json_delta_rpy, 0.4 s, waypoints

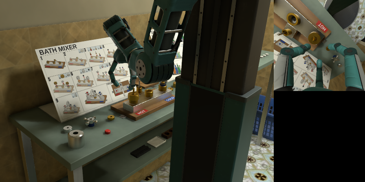R -92 -367 138, 0 0 -100, 98 19 0, 58, tips 0 -37 152, 32 19 152, -32 19 152. Base. Camera 620 369 526, -67 -64 -38, -69 72 1

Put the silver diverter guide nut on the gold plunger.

{"arm": {"position": {"x": 16.8, "y": -3.8, "z": -0.4}, "rotation": {"roll": -0.4, "pitch": 0.2, "yaw": 27.5}, "grip": 0.40, "thumb": {"thumb_x": 0.0, "thumb_y": -0.6, "thumb_z": 0.2}, "index": {"index_x": 0.5, "index_y": -0.2, "index_z": 0.1}, "middle": {"middle_x": -0.6, "middle_y": 0.3, "middle_z": 0.2}}, "base": {"forward": -0.1, "left": 0.0, "turn_left": 0.0}}
